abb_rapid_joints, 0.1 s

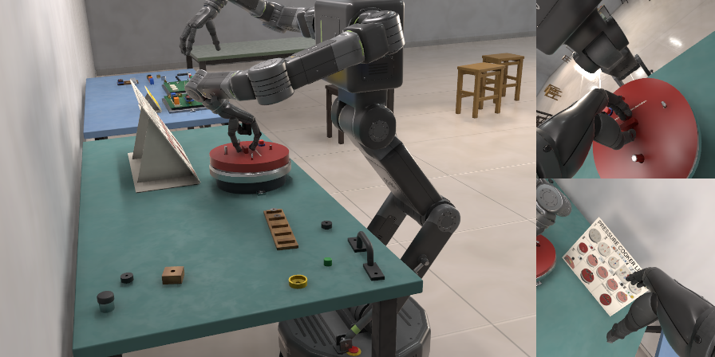R joints 72 83 -46 119 90 -79 16, 394 -347 358, 0 0 -100, 94 34 0, 96, tips 15 -12 123, 21 106 124, 4 106 125, -13 107 122, -28 104 102. L joints 75 11 -91 77 113 -98 -110, 346 10 111, -5 2 -100, 100 4 -5, 25, tips 15 -26 124, 24 -67 125, 6 -66 125, -10 -41 62, -22 -39 56. Torso joints 350. Base. Camera 699 1640 609, -23 -91 -34, -96 26 -5
T_ROB_R: MoveAbsJ [72.5,82.6,-45.7,118.8,90.5,-78.6,16.4], vmax, fine, tool0;
T_ROB_R: g_MoveTo 96.0;
T_ROB_R: Set_thumb [15.0,-12.1,123.0];
T_ROB_R: Set_index [21.1,105.7,124.2];
T_ROB_R: Set_middle [4.0,106.4,125.3];
T_ROB_R: Set_ring [-12.5,106.8,121.6];
T_ROB_R: Set_little [-28.2,104.4,102.2];
T_ROB_L: MoveAbsJ [75.3,11.1,-91.5,77.3,113.3,-97.6,-109.9], vmax, fine, tool0;
T_ROB_L: g_MoveTo 24.8;
T_ROB_L: Set_thumb [15.0,-26.5,124.4];
T_ROB_L: Set_index [24.0,-66.6,125.3];
T_ROB_L: Set_middle [6.4,-66.0,125.2];
T_ROB_L: Set_ring [-9.7,-40.8,61.8];
T_ROB_L: Set_little [-21.6,-39.3,56.5];
Set_torso [349.9];
Set_base [0.0,0.0,0.0];

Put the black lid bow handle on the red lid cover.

T_ROB_R: MoveAbsJ [72.4,82.6,-45.7,118.8,90.4,-78.6,16.4], vmax, fine, tool0;
T_ROB_R: Set_thumb [14.9,-12.0,123.1];
T_ROB_R: Set_index [21.1,105.6,124.2];
T_ROB_R: Set_middle [3.9,106.3,125.3];
T_ROB_R: Set_ring [-12.6,106.7,121.6];
T_ROB_R: Set_little [-28.2,104.3,102.2];
T_ROB_L: MoveAbsJ [77.2,13.9,-89.7,81.0,115.0,-97.4,-105.7], vmax, fine, tool0;
T_ROB_L: g_MoveTo 23.7;
T_ROB_L: Set_thumb [15.1,-27.1,124.3];
T_ROB_L: Set_index [24.0,-66.4,125.4];
T_ROB_L: Set_middle [6.3,-66.0,124.7];
T_ROB_L: Set_ring [-9.7,-41.0,63.3];
T_ROB_L: Set_little [-21.4,-39.1,58.2];
Set_base [0.0,-0.1,0.0];
